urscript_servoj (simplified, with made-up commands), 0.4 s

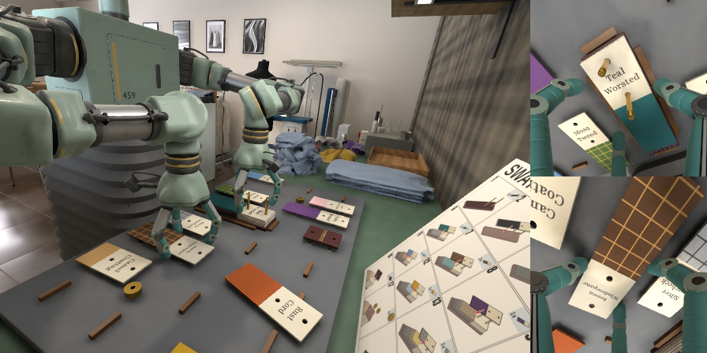R joints 73 40 -90 125 -141 107 140, 383 -158 30, 0 0 -100, 0 100 0, 75, tips 0 -48 147, 38 23 147, -37 23 147. L joints 80 19 -90 107 -135 109 -36, 431 26 62, 0 0 -100, 0 -100 0, 91, tips 0 54 147, 46 -27 147, -46 -26 147. Torso joints 347. Base. Camera 693 -482 330, -39 86 -34, 90 44 8
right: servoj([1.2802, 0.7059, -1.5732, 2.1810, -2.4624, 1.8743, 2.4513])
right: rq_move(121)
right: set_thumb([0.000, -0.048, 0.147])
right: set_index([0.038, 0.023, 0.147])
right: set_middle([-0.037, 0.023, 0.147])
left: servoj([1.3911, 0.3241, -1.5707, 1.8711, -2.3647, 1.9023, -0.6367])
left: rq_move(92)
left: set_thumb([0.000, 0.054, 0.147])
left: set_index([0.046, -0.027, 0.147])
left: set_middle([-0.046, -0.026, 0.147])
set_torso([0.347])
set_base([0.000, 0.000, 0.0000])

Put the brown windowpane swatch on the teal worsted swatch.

right: servoj([1.3333, 0.6890, -1.5451, 2.1956, -2.4176, 1.9230, 2.4513])
right: rq_move(149)
right: set_thumb([0.000, -0.040, 0.146])
right: set_index([0.035, 0.019, 0.146])
right: set_middle([-0.036, 0.019, 0.146])
left: servoj([1.4901, 0.3506, -1.5363, 1.8356, -2.2782, 1.9453, -0.7231])
left: rq_move(88)
left: set_thumb([0.000, 0.055, 0.147])
left: set_index([0.047, -0.027, 0.147])
left: set_middle([-0.047, -0.027, 0.147])
set_base([0.000, 0.000, 0.0002])
